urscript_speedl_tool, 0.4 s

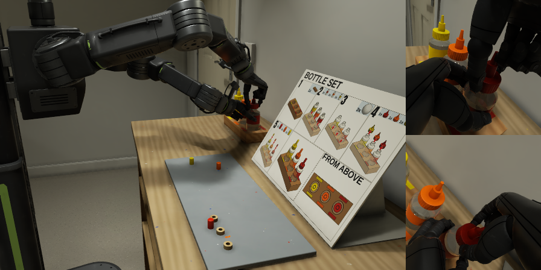R 171 283 1126, -2 100 0, 91 1 41, 15, tips 11 20 104, 14 59 105, 5 36 57, -8 34 51, -17 34 46. L 169 326 1126, 82 57 -1, -1 0 -100, 38, tips 14 -14 104, 20 -64 106, 7 -65 105, -8 -35 47, -19 -35 42. Base. Camera 406, 0 33 94, 100 0 0

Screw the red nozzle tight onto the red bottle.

speedl(in_tool([-0.001, 0.001, 0.002, -0.01, 0.01, 1.59]), a=5) # right
rq_move(254) # right
set_thumb([0.002, 0.001, -0.001]) # right
set_index([0.000, 0.000, 0.000]) # right
set_middle([0.000, 0.001, -0.007]) # right
set_ring([0.000, 0.001, -0.006]) # right
set_little([-0.001, -0.001, -0.006]) # right
speedl(in_tool([0.000, 0.000, 0.000, 0.00, 0.00, 0.00]), a=5) # left
rq_move(181) # left
set_thumb([0.000, 0.000, 0.000]) # left
set_index([0.000, 0.000, 0.000]) # left
set_middle([0.000, 0.000, 0.000]) # left
set_ring([0.000, 0.000, 0.000]) # left
set_little([0.000, 0.000, 0.000]) # left
set_base([0.000, 0.000, 0.000])
